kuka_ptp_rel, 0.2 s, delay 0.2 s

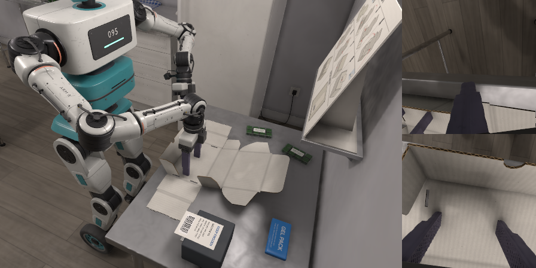R joints 71 18 -86 83 72 -86 62, 478 -59 15, 0 0 -100, -4 100 0, 89. L joints 37 59 -63 134 51 -66 72, 356 131 36, 27 -37 -89, 1 92 -38, 0. Torso joints 394. Base. Camera 770 -697 741, -29 71 -64, 91 42 5

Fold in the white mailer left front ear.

R: PTP_REL {A1 -0.02, A2 0.02, A3 0.02, A4 -0.11, A5 0.05, A6 0.04, A7 -0.14}
R: GRIP(89.7)
L: PTP_REL {A1 4.75, A2 -4.32, A3 0.92, A4 -7.44, A5 9.23, A6 -3.13, A7 -5.33}
L: GRIP(0.2)
